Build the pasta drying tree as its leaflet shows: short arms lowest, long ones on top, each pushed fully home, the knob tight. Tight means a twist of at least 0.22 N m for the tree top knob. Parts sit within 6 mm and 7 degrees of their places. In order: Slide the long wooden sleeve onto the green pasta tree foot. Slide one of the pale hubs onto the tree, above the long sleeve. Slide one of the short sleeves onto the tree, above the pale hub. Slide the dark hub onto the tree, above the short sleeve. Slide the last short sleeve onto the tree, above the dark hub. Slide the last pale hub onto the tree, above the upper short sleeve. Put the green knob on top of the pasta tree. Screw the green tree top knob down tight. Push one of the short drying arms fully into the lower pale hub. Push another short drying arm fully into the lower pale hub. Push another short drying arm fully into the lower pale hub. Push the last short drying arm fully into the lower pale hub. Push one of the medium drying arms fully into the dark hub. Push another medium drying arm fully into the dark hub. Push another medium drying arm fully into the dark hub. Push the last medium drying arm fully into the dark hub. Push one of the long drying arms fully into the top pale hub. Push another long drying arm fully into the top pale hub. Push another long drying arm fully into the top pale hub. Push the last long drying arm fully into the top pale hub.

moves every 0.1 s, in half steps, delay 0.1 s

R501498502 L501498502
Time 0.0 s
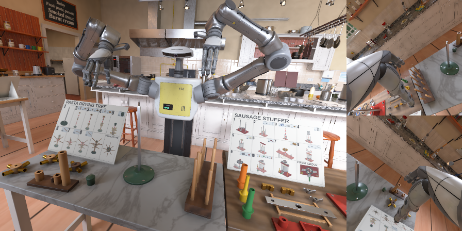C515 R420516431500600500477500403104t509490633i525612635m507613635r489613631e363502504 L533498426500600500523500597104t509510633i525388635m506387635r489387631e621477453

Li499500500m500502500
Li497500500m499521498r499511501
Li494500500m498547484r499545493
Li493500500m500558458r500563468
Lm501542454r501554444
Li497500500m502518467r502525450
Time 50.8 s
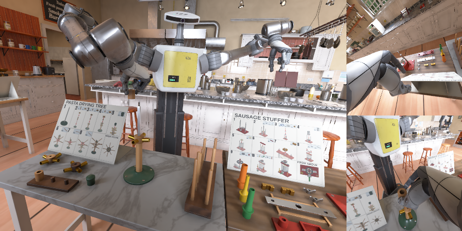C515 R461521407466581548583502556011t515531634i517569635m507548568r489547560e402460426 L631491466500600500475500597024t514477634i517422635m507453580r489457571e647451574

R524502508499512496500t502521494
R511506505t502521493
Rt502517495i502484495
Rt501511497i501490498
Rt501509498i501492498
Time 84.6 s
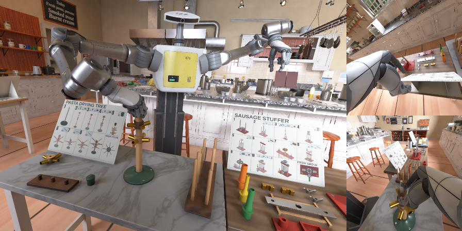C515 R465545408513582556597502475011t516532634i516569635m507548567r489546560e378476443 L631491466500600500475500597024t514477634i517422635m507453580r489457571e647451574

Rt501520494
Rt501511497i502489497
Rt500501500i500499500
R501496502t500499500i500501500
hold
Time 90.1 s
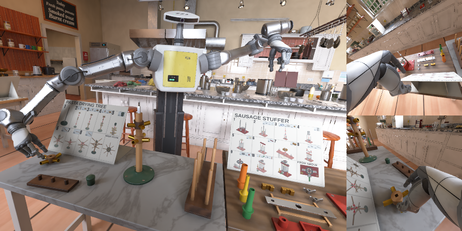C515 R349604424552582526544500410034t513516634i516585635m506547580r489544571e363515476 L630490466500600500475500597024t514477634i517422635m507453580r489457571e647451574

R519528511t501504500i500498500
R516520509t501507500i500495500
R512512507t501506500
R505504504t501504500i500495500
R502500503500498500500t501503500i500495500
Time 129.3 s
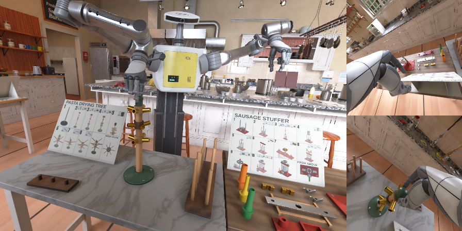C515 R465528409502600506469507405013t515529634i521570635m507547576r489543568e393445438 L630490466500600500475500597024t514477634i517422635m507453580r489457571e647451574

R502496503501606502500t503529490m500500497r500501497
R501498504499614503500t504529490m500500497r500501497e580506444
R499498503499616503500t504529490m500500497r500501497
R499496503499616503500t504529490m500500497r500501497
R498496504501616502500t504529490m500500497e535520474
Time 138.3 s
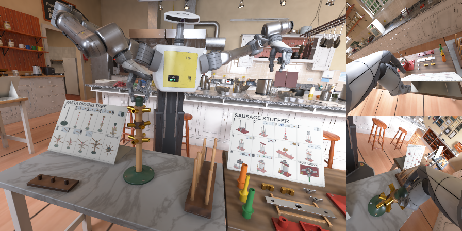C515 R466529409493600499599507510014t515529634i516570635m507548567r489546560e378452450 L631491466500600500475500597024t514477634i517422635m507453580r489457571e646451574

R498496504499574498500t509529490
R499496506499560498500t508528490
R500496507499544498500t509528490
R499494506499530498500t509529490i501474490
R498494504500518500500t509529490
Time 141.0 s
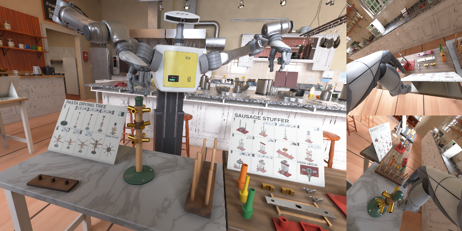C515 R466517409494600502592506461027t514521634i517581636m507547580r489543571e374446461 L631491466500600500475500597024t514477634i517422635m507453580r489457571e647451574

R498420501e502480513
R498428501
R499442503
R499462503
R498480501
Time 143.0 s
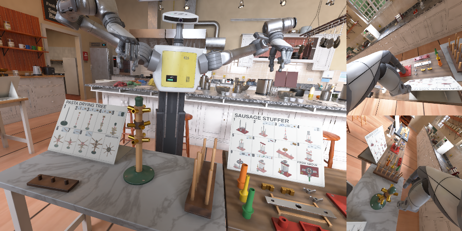C515 R448498415494600503586507449027t514521634i517581636m507547580r489543571e363442484 L619491450500600500488500599024t514477634i517422635m507453580r489457571e650451551

R498500504 B500500427
B500500422
B500500418
B500500417
B500500417
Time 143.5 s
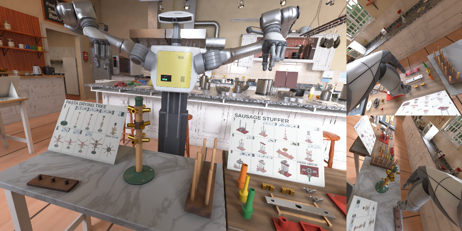C515 R419498432495600504571506430027t514521634i517581636m507547580r489543571e354442516 L594491424500600500512500599024t514477634i517422635m507453580r489457571e648451518

B500500419
B500500422
B500500427
B500500434
B500500442
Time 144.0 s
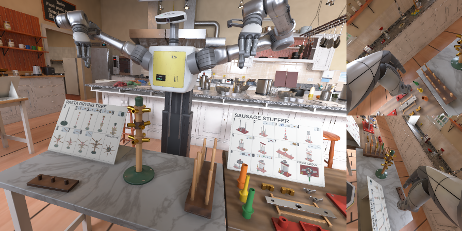C515 R391498460497600505548506413027t514521634i517581636m507547580r489543571e352442559 L556491403500600500540500592024t514477634i517422635m507453580r489457571e635451478

B500500451
B500500462
B500500473
B500500484
hold
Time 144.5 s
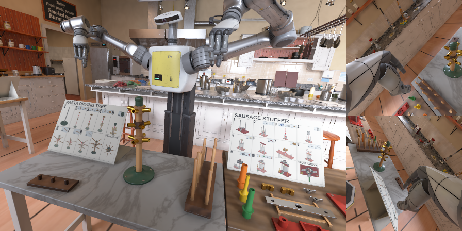C515 R379498479498600506533506406027t514521634i517581636m507547580r489543571e357442584 L532490396500600500554500584024t514477634i517422635m507453580r489457571e622451456

hold
hold
hold
hold
R494494502500496500500 L500506500502496499500t500499500
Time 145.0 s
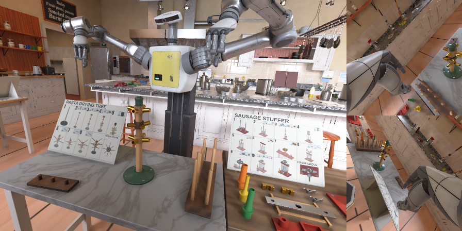C515 R379498480497600506532506406027t514521634i517581636m507547580r489543571e357442584 L531491396500600500555500584024t514477634i517422635m507453580r489457571e622451456

R488488501499492498500 L501518494502492499500t501495500i500504500
R481482496499488498500 L502538484505484497500
R475478495497486499500 L503556476507474496500
R472476495497484499500 L504576466508466494500t500497500i499504500
R474476493496484498500 L504594463507458493500t500501500i499500500
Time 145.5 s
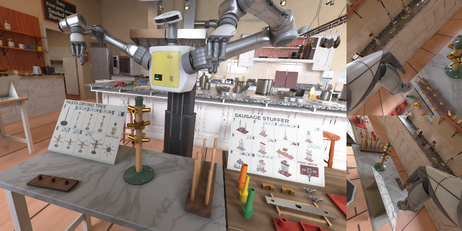C515 R375495479498600505540505408027t514521634i517581636m507547580r489543571e357442583 L532498393502600504545496589017t515473634i517425635m507453580r489457571e620451452

R479480495499488498500 L508606461507454493500t501491498i501510498m500500499r500500499
R484486498499492498500 L508612461504452492500t500500501i500501500m500499500r501500500
L510614464500454493500t500498500i500502500m500499500
R499496503498498501500 L510616469497454495500t501485496i502514496m500500498r500499498
L511616473493454497500t500500501i500499500m500500501r500500501
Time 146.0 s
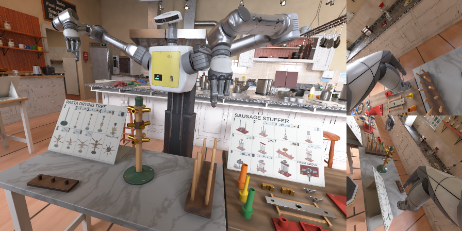C515 R370491477499600503548503413027t514521634i517581636m507547580r489543571e356443582 L533525382505599511507488599013t515470634i517429635m507453580r490457571e612453437

L512618478492456498500t500494499i500505499m500501500r500500499e450534433
R501498502 L511618481490458500500t498509502i498491503m500500502r500500501e452540436
L510614483487462499500e455548441
R499498503 L510606491487466499500e457554447
L508594494487472502500e461550456
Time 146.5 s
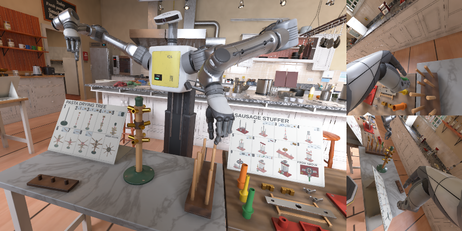C515 R370491477498600503549503413027t514521634i517581636m507547580r489543571e356442582 L536559376501600506467495594011t515468634i516430636m507453581r489456571e599465419

L506572498489480502500
L503554501494488502500
L501532502496494501500
L501516502
L501504502
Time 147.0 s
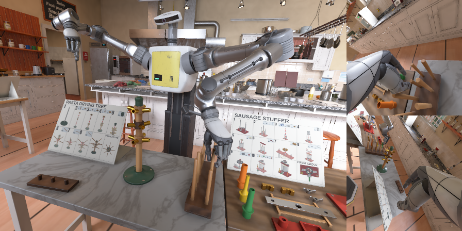C515 R370491477498600503549503413027t514521634i517581636m507547580r489543571e356443582 L537573374499600500455499589012t515470634i516430636m507453581r489456571e595472414

hold
hold
L501500502
hold
hold
hold
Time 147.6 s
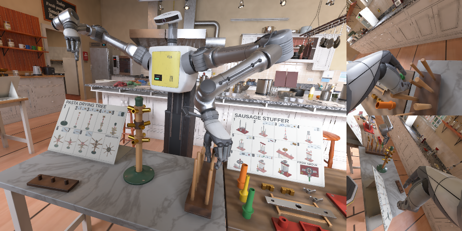C515 R370491477498600503549503413027t514521634i517581636m507547580r489543571e356443582 L537574374500600500454500589012t515470634i516430636m507453581r489456571e594473414

hold
L499498503
R501498504 L498498501
L498498501
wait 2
L499502503
L499508503
L498520501
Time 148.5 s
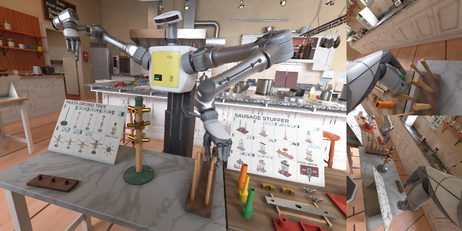C515 R370491478498600503549503413027t514521634i517581636m507547580r489543571e356443582 L536575374499600500455500589012t515470634i516430636m507453581r489456571e594473413

L500530500
L500534500
L501534502t500498500i500502500
L501526502t500496499i500505499m500500499
L501514502t501491498i502510497m500500497r500500498
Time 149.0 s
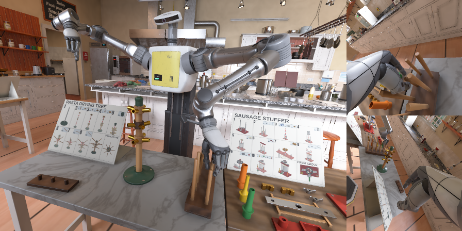C515 R370491478498600503549503413027t514521634i517581636m507547580r489543571e356443582 L536583374500600500454500589011t515469634i516430636m507453581r489456571e591478411

L501506502t500499500i500500499m499500500r500500501
Li500497501m500500501r500500501
hold
Li499498501
hold
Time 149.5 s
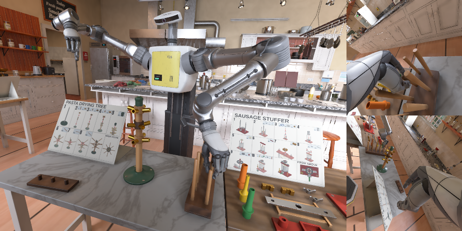C515 R370491478498600503549503413027t514521634i517581636m507547580r489543571e356443582 L536585374499600500454500589008t516467634i517432636m507453580r489456571e591479411

Lt500498500i500503500
Lt501496500i501505500
Li501506500
Lt501496500i501506500
Li500505500
Lt500499500i500503499
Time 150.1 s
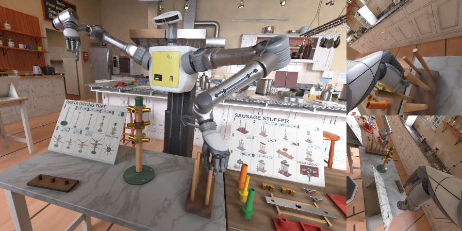C515 R370491478498600503549503413027t514521634i517581636m507547580r489543571e356443582 L536585374499600500454500589002t516463634i517437636m507453580r489456571e591479411

Lt500493498i501508497m500500498r500500498
Lt501487496i502512495m500500496r500500497
Lt501485495i502514495r500500497
Lt501484495i502515495m500500497r500500497
Lt501484495m500500497r500500497
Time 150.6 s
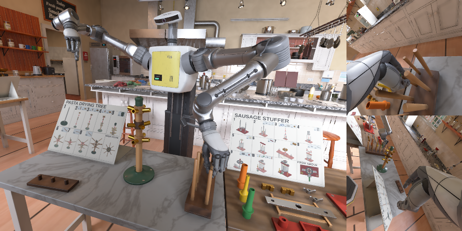C515 R370491478498600503549503413027t514521634i517581636m507547580r489543571e356443582 L536585374499600500454500589000t516462634i517440635m507453577r489456569e591479411

Lt501484495i503515494m500500497r500500497
Lt501484495i503516494m500500497r500500497
Lt501484494m500500497r500499497
Lt501483494m500500497r500499497
Lt501490497i501510497m500500499r500500499
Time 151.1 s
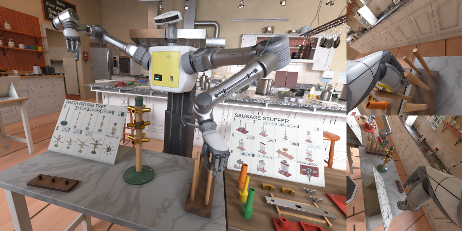C515 R370491478498600503549503413027t514521634i517581636m507547580r489543571e356443582 L536585374500600500454500589000t517462634i518440636m507452572r489456564e591479411

Lt500499500i500502500m500500501r500501501
Lt500501500i500500499m500500502r500501502
Lt500501500i500500499
Li500499499
Lt500501500i500499500
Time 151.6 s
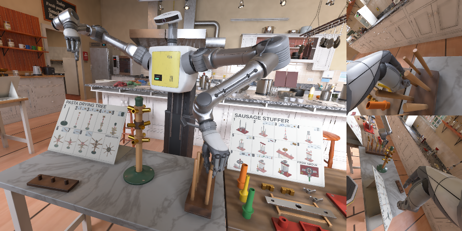C515 R370491478498600503549503413027t514521634i517581636m507547580r489543571e356443582 L536585374499600500454500589003t516464634i518438635m507452573r489456564e591479411

Lt499504500i500496500
Lt499508500i499490500m500500502r500500503
Lt499506500i499491500r500500505
Lt500503500m500499503r500500505
Lt500499500i499499500m500500502r500500504
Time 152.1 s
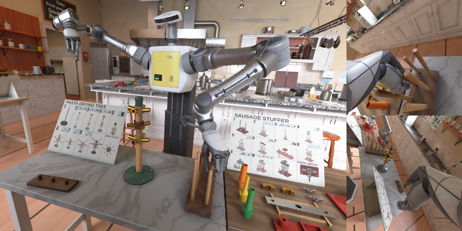C515 R370491478498600503549503413027t514521634i517581636m507547580r489543571e356443582 L536585374499600500454500589014t515471634i517429635m507452575r489456568e591479411

Lt500499500m499500502
Lm499500502
Lm500500502
Lm500500502
hold
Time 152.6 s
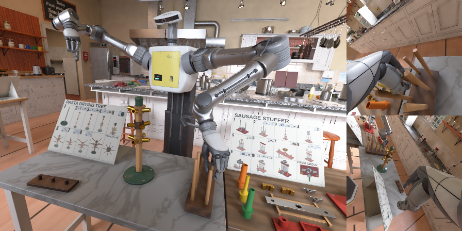C515 R370491478498600503549503413027t514521634i517581636m507547580r489543571e356443582 L536585374499600500454500589013t515470634i516429635m507452578r489456571e591479411

Lm500500502
hold
L502498503
Lt500497500i500503500
L504498502500502500500t500495499i500504499
L504498502t500499500i500501500
Lt500499500i500501500
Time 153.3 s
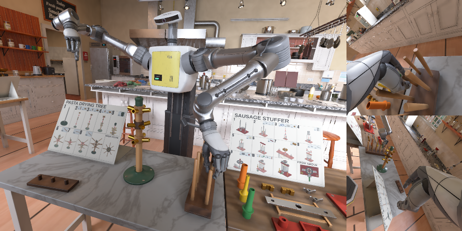C515 R370491478498600503549503413027t514521634i517581636m507547580r489543571e356443582 L537584374500600500455500589009t516467634i516432635m507452580r489456571e591479411

Lt500501500
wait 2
Lt500498500i500502500
Lt501496500i501504500
Li501505500
Lt500496500i500505500
Lt500497500i500504500
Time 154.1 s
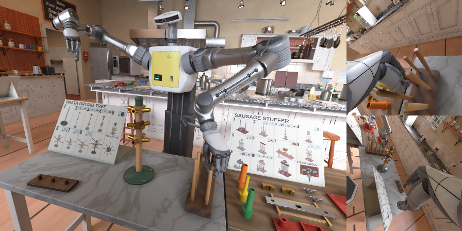C515 R370491478498600503549503413027t514521634i517581636m507547580r489543571e356443582 L537584374500600500455500589003t516464634i517436635m507452580r489456571e592479411

Lt500497500i500505500
Lt500498499i501503499
Lt500492498i501508497m500501498r500500498
Lt501487496i502513495m500500496r500500497
Lt501485495i502514495r500500497
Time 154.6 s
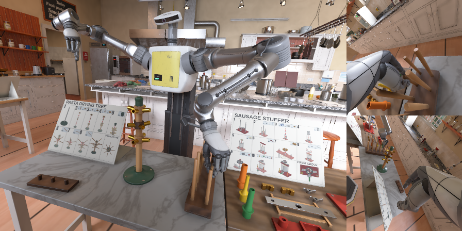C515 R370491478498600503549503413027t514521634i517581636m507547580r489543571e356443582 L537584374500600500455500589000t516462634i517439635m507453578r489456569e592479411

Lt501485495i502515495m500500497r500500497
Lt501484495m500500497r500500497
Lt501485495i503516494m500500497r500500497
Lt501484495m500500497r500500497
Lt501484494m500500497r500499497
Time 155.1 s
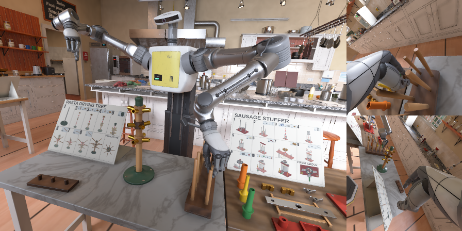C515 R370491478498600503549503413027t514521634i517581636m507547580r489543571e356443582 L537584374500600500455500589000t517462634i517439636m507452574r489456565e592479411

Lt501484494m500500497r500499497
Lt501484494m500500497
Lt500490497i501510496m500500499
Lt500498500i500502500m500500501r500500501
Lt500501500i500499500m500500502
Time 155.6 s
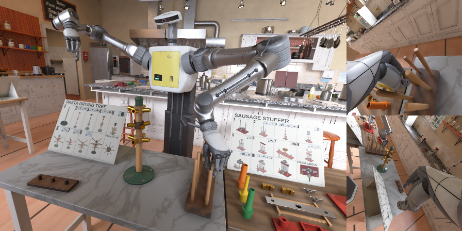C515 R370491478498600503549503413027t514521634i517581636m507547580r489543571e356443582 L537584374500600500455500589001t516462634i517439636m507452571r489455562e592479411

hold
Lt500501500i500499500
Li500499500
Lt500504500i500496500
Lt499507500i499492500m500500502r500501504
Lm500499503r500501506
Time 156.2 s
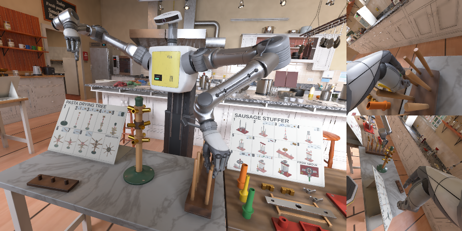C515 R370491478498600503549503413027t514521634i517581636m507547580r489543571e356443582 L537584374500600500455500589004t516465634i518436636m507452572r489455563e592479411

Lt500503500i499495500m500499504r500501506
Lm500500502r500500504
Lm499500502
Lm499500502r500500502
hold
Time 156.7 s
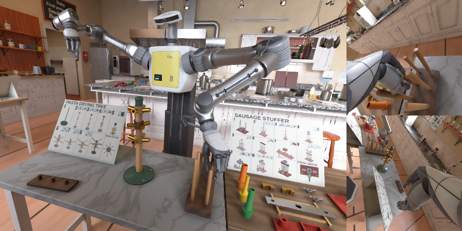C515 R370491478498600503549503413027t514521634i517581636m507547580r489543571e356443582 L537584374500600500455500589014t515470634i517429636m507452576r489456570e592479411

Lm500500502
hold
Lm500501501
L498498501t501498500i500503499m500501502
L497498502498498501500t500496499i500506498m500501501r500500499
Lt500499500i500502500r499500500
Lt500499500i500501500r499500500
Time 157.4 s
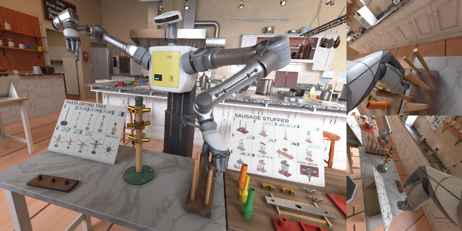C515 R370491478498600503549503413027t514521634i517581636m507547580r489543571e356443582 L536584374499600499455500589009t516468634i517432635m507453580r489457571e591479411

Lt501493499i501506499m500500498r500500499
Lt500501500i499500500m500500501r501500500
Lt500501500m500500501
Lt500501501i500499501r500500501
L502500503t500497501i500503501
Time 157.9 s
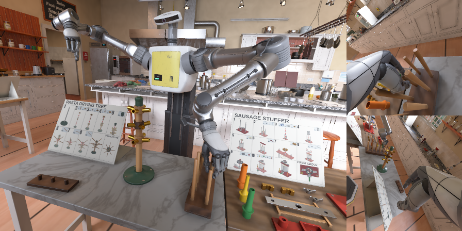C515 R370491478498600503549503413027t514521634i517581636m507547580r489543571e356443582 L536584374499600499454500589008t516467634i516432635m507453580r490457571e591479411

Li501505500
L502498503t501495500i501506500
Lt501494500i501506500
Lt501497500i500504500
Lt501494498i501506497m500500499r500500499
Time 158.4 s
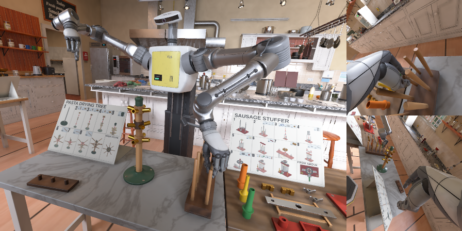C515 R370491478498600503549503413027t514521634i517581636m507547580r489543571e356443582 L537584375499600499454500589001t516463635i517438637m507453580r489457572e591479411

Lt501488495i502512494m500500497r500500497
Lt502482493i503517493m500500496
L501496502t502483494r500500497
L501488502t501483494m500500497r500500497
L501476502t501484495m500500497r500500497
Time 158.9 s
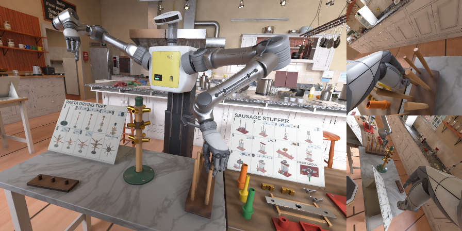C515 R370491478498600503549503413027t514521634i517581636m507547580r489543571e356443582 L537584375499600499454500589000t517461634i518439635m507453576r489457567e592478411

L502458503t501484494m500500497r500500497
L502440503t501483494m500500497r500499497
L501420502t501483494m500500497r500499497
L501408502t501484494m500500497r500499497
L501400502t501484494m500500497r500499497
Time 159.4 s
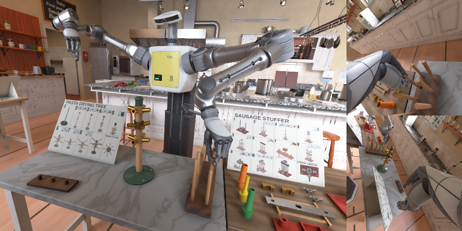C515 R370491478498600503549503413027t514521634i517581636m507547580r489543571e356443582 L537570375499600499455501589000t517461634i518439635m507453572r489456563e595472415

L499402503503500501500t501484494m500500497
L499408503506498501500t501484495m500499497r500499499
L498420504512496504500t501484495r500499499
L493436504521492505500t501484495
L492452506530490509500t501483494
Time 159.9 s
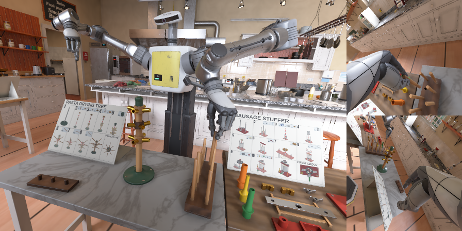C515 R370491478498600503549503413027t514521634i517581636m507547580r489543571e356443582 L536547375497600504453495588000t517462634i518439635m507452568r489454560e601462422

L488468508538486513500t501483494e492490496
L487480509544482516500t501483494
L485488510548480518500t501484494
L483494511548480521500t501484494
L480494513545476523500t501484494
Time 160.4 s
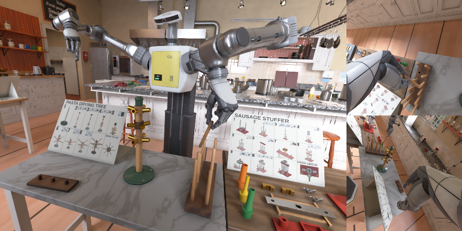C515 R370491478498600503549503413027t514521634i517581636m507547580r489543571e356443582 L532540379480589541443455569000t517461634i518439635m507452568r489454560e600461421

L477494516541474525500t501484495
L475496520537470526500t501484495
L473498521535468527500t502484495
L472500523533466528500t502483494
L471508525532464529500t502484494
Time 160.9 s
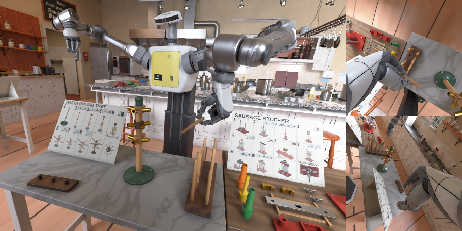C515 R370491478498600503549503413027t514521634i517581636m507547580r489543571e356443582 L523538384449564558444424533000t517462634i518439635m507452568r489454560e600465419

L472524526530462530500t502484494
L473544528529460529500t502484494
L475568531526458528500t502484495
L475584534522458526500t502484495
L475592534518460524500t502484495e508538502
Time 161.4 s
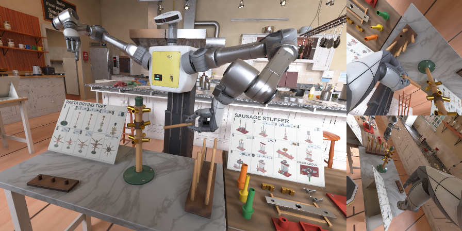C515 R370491478498600503549503413027t514521634i517581636m507547580r489543571e356443582 L514550391418534546460408496000t517462634i518439635m507452568r489454560e604472421

L474588532513466520500t502484494
L476572528509474513500t502484494
L480550523506482508500t502484494
L486526515503488505500t502484495
L491510511t502484495
